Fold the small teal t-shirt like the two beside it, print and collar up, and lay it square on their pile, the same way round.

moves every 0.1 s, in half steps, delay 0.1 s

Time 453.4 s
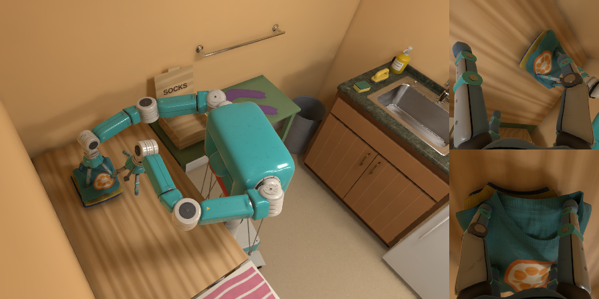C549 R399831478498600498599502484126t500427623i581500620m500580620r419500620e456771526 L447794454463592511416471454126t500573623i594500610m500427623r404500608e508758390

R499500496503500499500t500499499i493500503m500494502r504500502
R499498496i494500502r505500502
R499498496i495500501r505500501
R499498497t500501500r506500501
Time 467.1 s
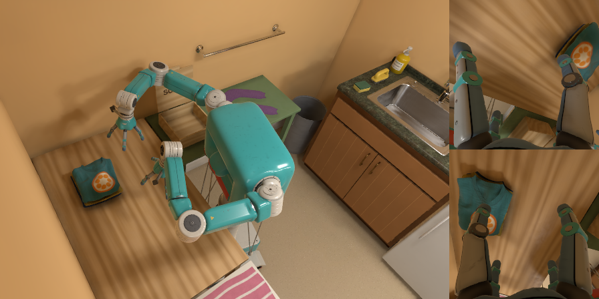C549 R434792502492599494599509510126t500427624i573500623m500573623r427500623e461753572 L478792449478597506412483456126t500573623i594500610m500427623r404500608e512757379

done
